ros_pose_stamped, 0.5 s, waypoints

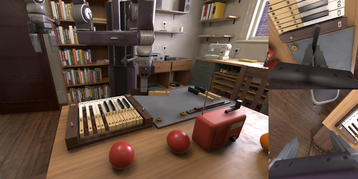R 347 -220 296, 0 0 -100, 0 100 0, 94. L 316 285 128, -1 1 -100, -97 -23 1, 10. Base. Camera 861 391 341, -90 -25 -36, -27 96 1
right_pose: {position: {x: 0.3474, y: -0.2199, z: 0.2962}, orientation: {x: 0.000, y: -1.000, z: 0.001, w: 0.001}}
right_gripper: {position: 0.0940}
left_pose: {position: {x: 0.3160, y: 0.2848, z: 0.1284}, orientation: {x: -0.786, y: 0.618, z: 0.007, w: 0.000}}
left_gripper: {position: 0.0103}
base: {forward: 0.0000, left: 0.0000, turn_left: 0.000}

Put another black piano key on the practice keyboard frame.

right_pose: {position: {x: 0.3475, y: -0.2202, z: 0.2961}, orientation: {x: 0.000, y: -1.000, z: 0.001, w: 0.000}}
left_pose: {position: {x: 0.3900, y: 0.1860, z: 0.1269}, orientation: {x: -0.533, y: 0.846, z: 0.002, w: -0.001}}
left_gripper: {position: 0.0003}
